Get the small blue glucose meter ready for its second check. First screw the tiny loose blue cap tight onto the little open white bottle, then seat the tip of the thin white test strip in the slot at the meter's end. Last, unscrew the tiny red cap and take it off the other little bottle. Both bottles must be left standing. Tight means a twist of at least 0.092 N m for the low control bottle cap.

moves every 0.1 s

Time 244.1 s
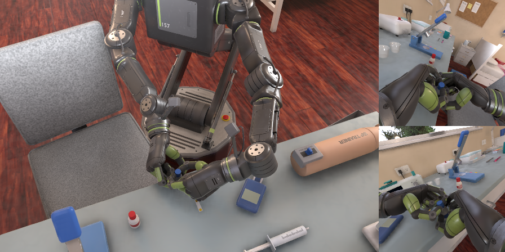C549 R496678356565554448446485417006t518534605i517565608m506545562r490543556l478541551e442652469 L489672358431553550560503580003t518467606i520442609m506455563r490457556l478458551e553653426

Lt500504501i500497499
Lt499506500i499493499m500501503r500501502l500501501
L499499503t499506501i498493500m500500506r500503503l501502505
Lt499505500i499495500m500500506r500502506l500501503
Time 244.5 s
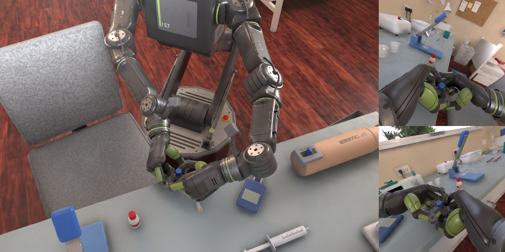C549 R496678356566554448446485417006t518534605i518564608m506545562r490543556l478541551e442652470 L489672358432553550560502580012t518473607i519437607m506456566r490459557l478459552e553653426

Lt500499500i499497501m500500506r500501504l500502506
L500499501500496500500i499498500m500501505l500501504
L500499501500489500500i498498500m500501504r500500502
L501498502500484500500m500500503r500500502l501500502
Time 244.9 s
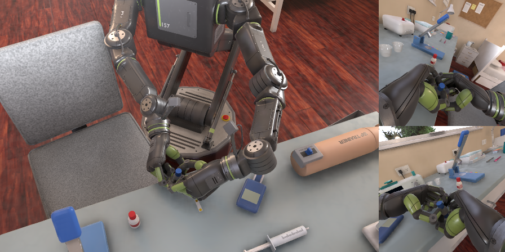C549 R496678356566554448446485417006t518534605i518564608m506545562r490543556l478541551e442652469 L489672358428553545554502584012t518472607i518434607m506456573r490460562l478461558e560657428

L501498502500479500500t500499500r500500502e544509515
L501498502500474500500i500501501r500500502
L500497503500475500500i500502500r500500502
L498496504500479501500r500500502e525485509
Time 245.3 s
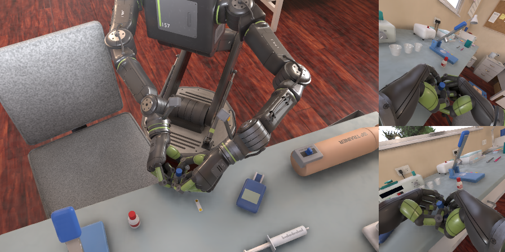C549 R496678356566554448446485417006t518534605i518564608m506545562r490543556l478541551e442652469 L489672357418554517522502598011t518472607i517434608m506456574r490460564l479461559e578658434

L498497503500482501500
L499498502500482501500
L499498502500482501500
L499498502501482500500
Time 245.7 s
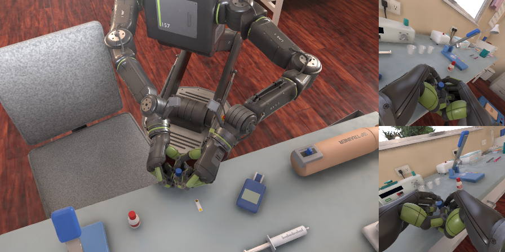C549 R496678356566554448446485417006t518534605i518564608m506545562r490543556l478541551e442652469 L489672357415553497498502600011t518471607i517435608m506456574r490460566l479461559e584652437

L500498502501481500500
L499498501500480501500
L498498501499479501500
L498498501500481500500t500501500
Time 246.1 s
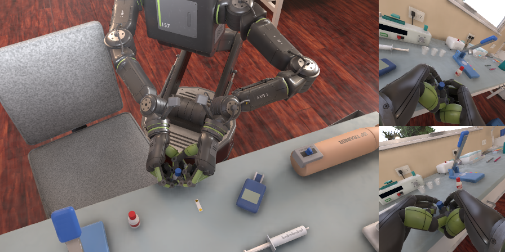C549 R496678356566554448446485417006t518534605i518564608m506545562r490543556l478541551e442652470 L489672356420553471467502594010t517470606i517435608m506456574r490460566l479461559e582655436

L499498502500489500500
hold
hold
Lt501503501
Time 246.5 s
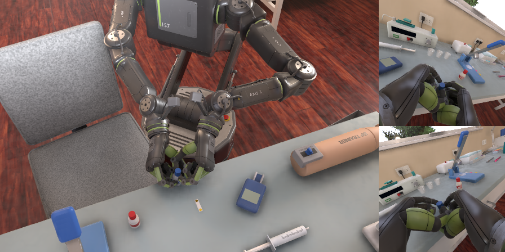C549 R495678356566554448446485417006t517534605i518564608m506545562r490543556l478541551e442652470 L490672356423553463458502591009t516469606i517435608m506456574r490460566l479461559e581657436

Rt503520489i504479487 Lt501498500i500505500
Rt504521489i505478486 Lt501497500i501505500
Rt504521488 Li501505500
Lt501503500i501505500
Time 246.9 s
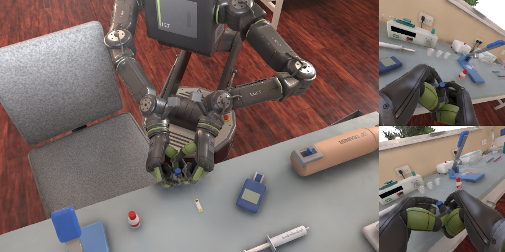C549 R496678356566554448446485417006t518534605i518564607m506545562r490543556l478541551e442652470 L489672356423553463458502591004t517467606i518439608m506456574r490460566l479461559e581657436

Lt501500500i500503499
L498499501500499500500t502490495i502510493m500500498r500500498l500500498
Lt503481490i504517488m500500497r500500497
Lt503478487i504519486m500500497l501500497
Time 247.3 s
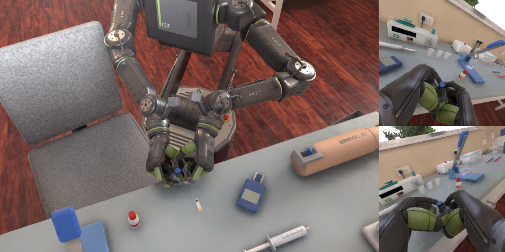C549 R496678356566554448446485417006t519534605i518564607m506545562r490543556l478541551e442652470 L489672356423553463458502591003t517466606i518441607m506456572r490460564l479461558e581657436

Lm500500497r500500497
Lt504478486i505522486m500500497r500500497l501499498
Lm500500497l500500498
Lm500500497r500500497l500500498
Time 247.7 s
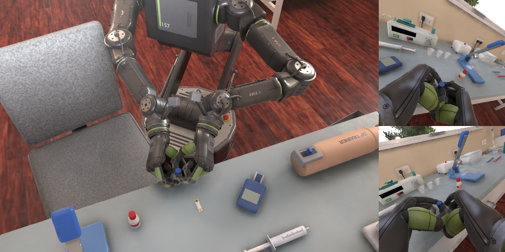C549 R496678356566554448446485417005t519534605i518564607m506545562r490543556l478541551e442652470 L489672356423553463458502591001t517465606i518441608m507456568r490460560l479460555e580657436

L499499501500502500500
L499499500500508500500i505522484m500500497r500499497l500499498
L499499500500514499500
L499499500500518499500m500500497l500499498
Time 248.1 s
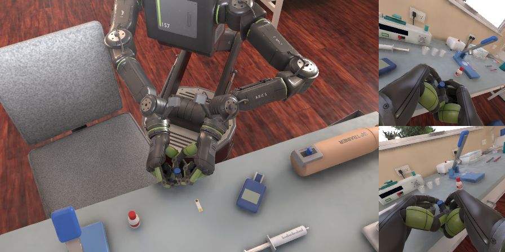C549 R496678356566554448446485417005t520534605i518564607m506545562r490543556l478541551e442652470 L489672357419553476472502596001t518465605i518441608m507456565r490459558l479459553e582656436

L499498500500520500500
L499498500500520500500m500499498r499499499
L499498500500518500500e498496498
L499498500500516500500i505521485l500499499
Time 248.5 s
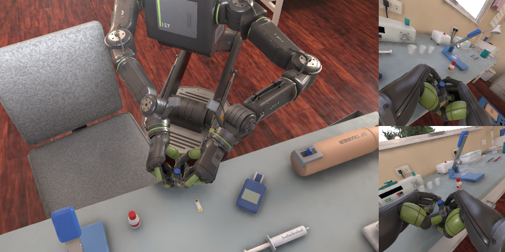C549 R496678356565554447446485417005t520534605i518564607m506545562r490543556l478541551e442652469 L489672357415553499500501600002t519465605i518442608m507455563r490458557l478459552e584652436

L498498501499515500500t502479486r500499499
R500498502499499500500 L498498502499511500500
Rt500520489i505478486
hold
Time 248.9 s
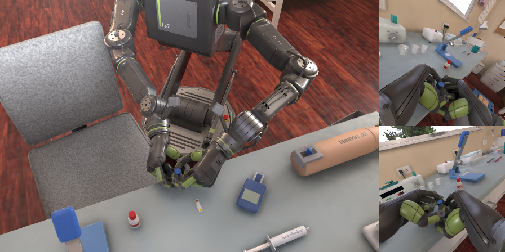C549 R496677356566554448447485417005t521534605i518564607m506545562r490543556l478541551e442652469 L489672357415553509512502599001t519465605i518442607m507455563r490458556l478458551e581654435

hold
L499499501500506499500
L499499500500512499500
L498500500500516500500
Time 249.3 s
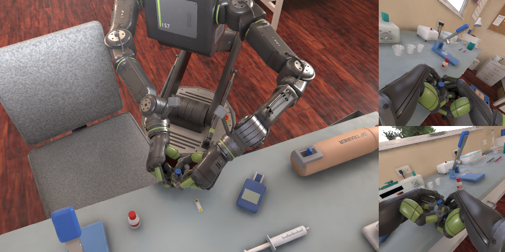C549 R496678356566554448447485417005t520534605i518564607m506545562r490543556l478541551e442652469 L489672357417553518523502597001t520465605i519442607m507455563r490458556l478458551e579655434

L498499501500518500500
L499499501500519500500
L499499501500519500500
L498499502500518500500
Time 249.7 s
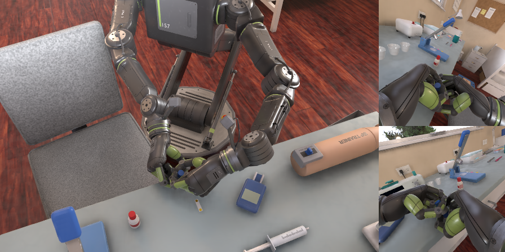C549 R496678356566554448447485417005t520534605i518564607m506545562r490543556l478541551e442652469 L488672358425553540548502588000t522460603i520449604m506455560r490458556l478458551e567657430

L500500501500514499500t500481488i504516490r500499500
L501499501500508499500
Lt500480487i504516489
Rt499520489 Lt500478485i504518486
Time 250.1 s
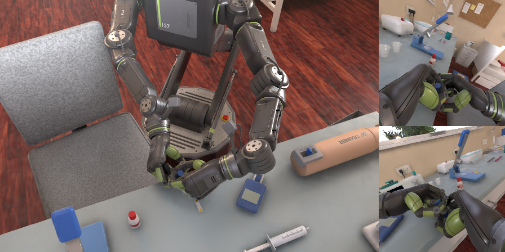C549 R496678356566554448447485417004t520535605i518564607m506545562r490543556l478541551e442652469 L488672358429553547557503582000t522459605i520450606m506455561r490457556l478458551e558655427

Lt500477484i504519485
Rt498518490i504479487 Lt501478484
Rt498515493i504481489 Lt499486491i503511491m500500502r500501502l500501501
Rt499513494i504483490 Lt497501497i500495498m500501507r500501504l501501503
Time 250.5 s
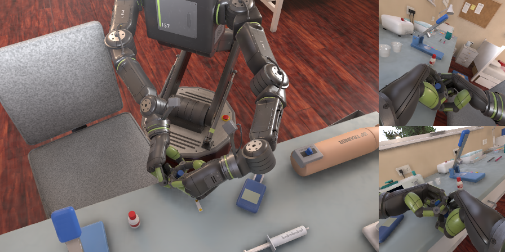C549 R496678356566554448447485417005t518535605i518564608m506545562r490543556l478541551e442652469 L488672358429553547557503582000t522459606i520451607m506455562r490458557l478459551e558655427

Rt499511495i503484491 Lt496513501i498483500m500501510r500503507l501503506
Rt499510495 Lt496514500i498482501m500501508r500502508l501502507
Ri503486492 Lt496513500i498485502m500500506
Rt501510496i499487493 Lt496508499i498489502m500500505r500500502
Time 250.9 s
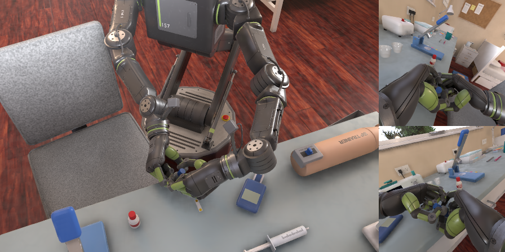C549 R496678356566554448447485417005t516534606i521563607m506545562r490543556l478541551e442652470 L489671358429553547556503582013t518474607i518436606m506456571r490460565l479461559e558654427

Ri498488493 Lt497505499i498490502r500500501l500500501
Li498494501
Ri501488494 L503499500t500499500
Rt502511495i502489495 L507498497t501497500
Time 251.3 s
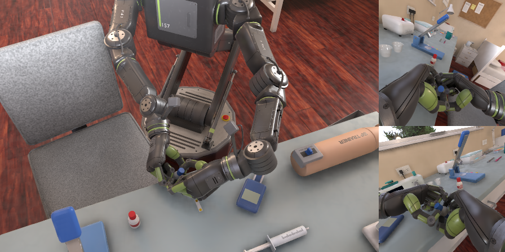C549 R496678356566554448447485417006t516533607i518563607m506545562r490543556l478541551e442652470 L489672358430553547557502582019t516477606i517430607m506456575r490460566l479461559e557654427

L506497497500493500500i499499501
L502497500500485499500t501497500i500502500
L502497502500479499500t501497500i500504500
L500497502499476499500t501497500e543500516
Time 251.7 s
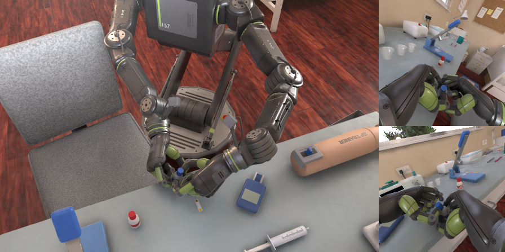C549 R496677356566554448447484417006t517533606i518563607m506545562r490543556l478541551e442652469 L491672356421554529535502594016t517475607i517431608m506456575r490460566l479461559e570657431

L499497503499476499500i500502500
L499497503500478500500
L499498502500479500500
L499498502500480500500t501498499
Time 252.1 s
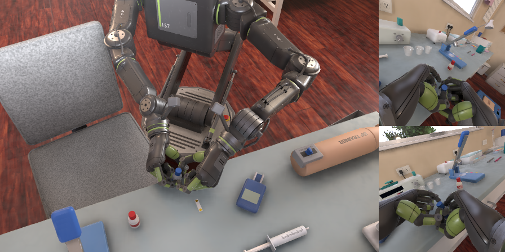C549 R496678356566554448447484417006t517533606i518563607m506545562r490543556l478541551e442652469 L491672356417556502503502600015t517474607i517432608m506456575r490460566l479461559e582652436

L499498502500481500500e507498504
Rt502510496 L498498502501482500500
L499498501501481500500t501498500
L499497500500484500500
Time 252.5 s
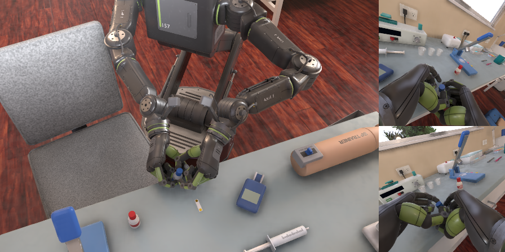C549 R496678356566554448447484417006t518533606i518563607m506545562r490543556l478541551e442652469 L491671356419556480477502597014t517473606i517432608m506456575r490460566l479461559e584652436

L500498500500491500500
Lt501499500
hold
hold
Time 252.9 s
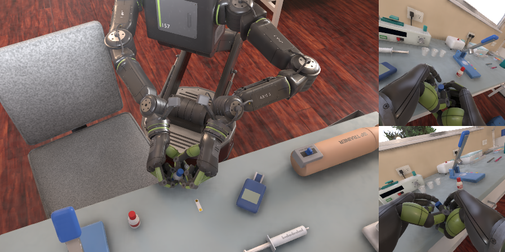C549 R496678356566554448447484417006t518533606i518563607m506545562r490543556l478541551e442652469 L491671355421556476472502596013t518473606i517432608m506456575r490460566l479461559e583653436

hold
L500500502505502503500t499500500
L500501504510504506500
L500500504509504507500
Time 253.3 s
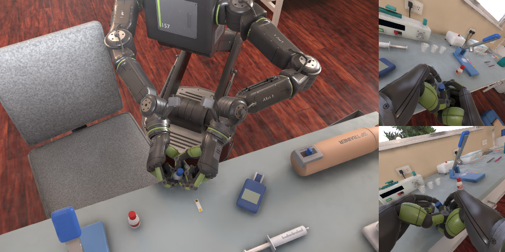C549 R496678356566554448447484417006t518533606i518563607m506545562r490543556l478541551e442652469 L491672356417553484476491597014t517473606i517432608m506456575r490460566l479461559e583653436

L500499503506502505500t500496500i501505500
L500499502503501502500
Li501505500
Lt500501500i500506500
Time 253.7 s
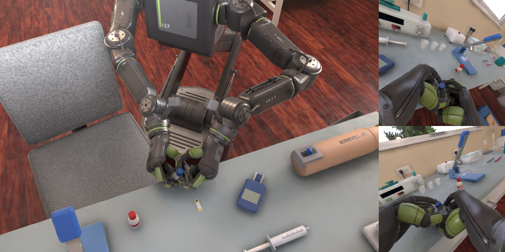C549 R496678356566554448447484417006t518533606i518563607m506545562r490543556l478541551e442652469 L491672357415551487477487596008t517470606i518437608m506456575r490460566l479461559e584652437

Lt500503500i500505500
Li501506500
Li501506500
Li501506500
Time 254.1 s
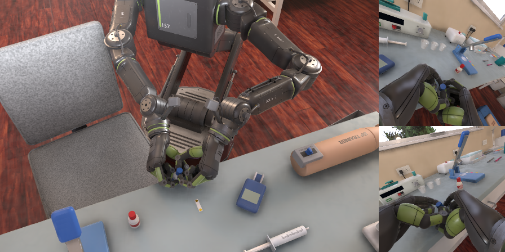C549 R496678356566554448447484417006t518533606i518563607m506545562r490543556l478541551e442652469 L491672357415551487477487596008t517472606i519443609m506456575r490460566l479461559e584652437

Li500501499
Lt500495498i500503497m500500499r500500499
Lt501491497i501507495m500500497r500500497l500499498
Lt501488496i502510494l501500497
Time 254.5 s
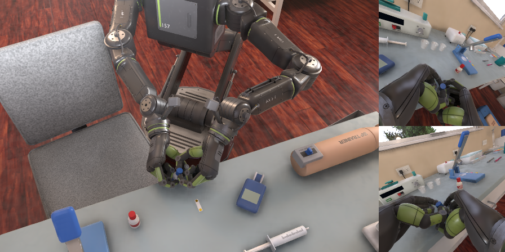C549 R496678356566554448447484417006t518533606i518563607m506545562r490543556l478541551e442652469 L491672357415551487477487596005t518469606i518443609m507456573r490460564l479461558e584652437

L499499502500501500500t501493497i502509495m500500497r500500497l501499497
L498499501497507499500t500497498i502507496m500500497r500500497l501499498
L498498501493513498500t499499498i501506496m500500497r500500497l501500498
L498498501492515498500m500500497r500500497l500500498
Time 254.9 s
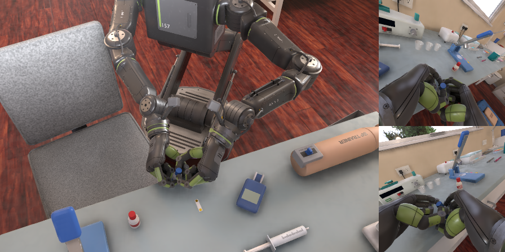C549 R496678356566554448447484417006t518533606i518563607m506545562r490543556l478541551e442652469 L490672357414552495490493599004t518469607i519443608m507456569r490460561l479460555e584652437

L497498501493516498500m500500497r500500497l500500498
L497498501494516498500m500500497l500500498
L497498501495517497500e490503495
L496498501496517497500m500500497r500499498l500499498
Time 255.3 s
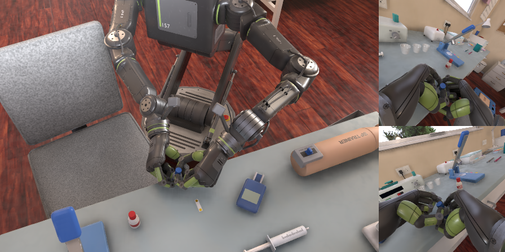C549 R496677356566554448447484417005t518533606i518562606m506545562r490543556l478541551e442652469 L490672357417555512514501599005t518469606i519444608m507456566r491460558l479460553e582653435

Rt501511495i502490496 L496498501497517498500
L498499501499517499500t499497498i501506497m500499498
L499499501500518499500t499495497i501507496m500499498r499499499l500499499
L498499501500518500500t499494497i502508496
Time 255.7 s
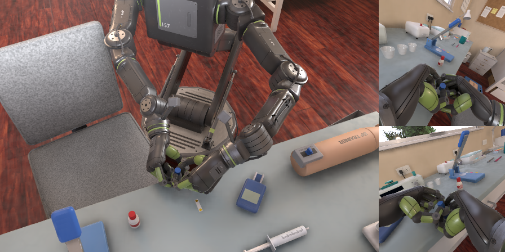C549 R496678356566554448447485417004t520534607i518562607m506545561r490543556l478541551e442652470 L489672358423556532539501592005t519469606i518443608m507455563r490459556l478459551e573656432

L498499502499516500500t499494496i502510495r499498499
L498499502499510500500t498493495i502511494
L499498502t498493495i502512493
hold
